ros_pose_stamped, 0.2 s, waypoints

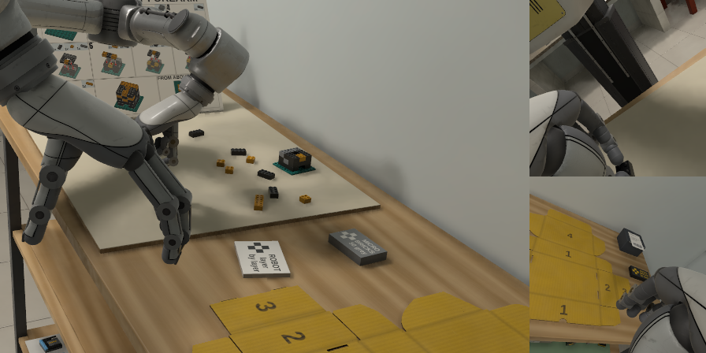R 492 -401 280, 0 0 -100, 100 0 0, 104, tips 9 -10 133, 25 112 135, 7 113 135, -11 113 131. L 442 246 69, -3 0 -100, 87 49 -2, 1, tips 18 -38 123, 19 -63 124, 7 -47 72, -11 -44 65. Base. Camera 619 -997 598, 2 92 -39, 100 2 8
right_pose: {position: {x: 0.4919, y: -0.4009, z: 0.2798}, orientation: {x: -0.707, y: -0.707, z: 0.001, w: 0.000}}
right_gripper: {position: 0.1037}
right_thumb: {thumb_x: 0.0088, thumb_y: -0.0100, thumb_z: 0.1331}
right_index: {index_x: 0.0249, index_y: 0.1122, index_z: 0.1349}
right_middle: {middle_x: 0.0065, middle_y: 0.1127, middle_z: 0.1353}
right_ring: {ring_x: -0.0114, ring_y: 0.1131, ring_z: 0.1313}
left_pose: {position: {x: 0.4422, y: 0.2456, z: 0.0693}, orientation: {x: -0.504, y: -0.864, z: 0.008, w: 0.011}}
left_gripper: {position: 0.0007}
left_thumb: {thumb_x: 0.0176, thumb_y: -0.0383, thumb_z: 0.1229}
left_index: {index_x: 0.0195, index_y: -0.0633, index_z: 0.1244}
left_middle: {middle_x: 0.0072, middle_y: -0.0470, middle_z: 0.0724}
left_ring: {ring_x: -0.0108, ring_y: -0.0436, ring_z: 0.0648}
base: {forward: 0.0000, left: 0.0000, turn_left: 0.000}

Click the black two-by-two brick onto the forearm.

right_pose: {position: {x: 0.4925, y: -0.4005, z: 0.2796}, orientation: {x: -0.707, y: -0.707, z: 0.001, w: 0.000}}
left_pose: {position: {x: 0.4871, y: 0.2790, z: 0.0726}, orientation: {x: -0.374, y: -0.927, z: 0.008, w: 0.014}}
left_gripper: {position: 0.0000}
left_thumb: {thumb_x: 0.0186, thumb_y: -0.0471, thumb_z: 0.1198}
left_index: {index_x: 0.0207, index_y: -0.0544, index_z: 0.1203}
left_middle: {middle_x: 0.0072, middle_y: -0.0470, middle_z: 0.0703}
left_ring: {ring_x: -0.0108, ring_y: -0.0446, ring_z: 0.0625}
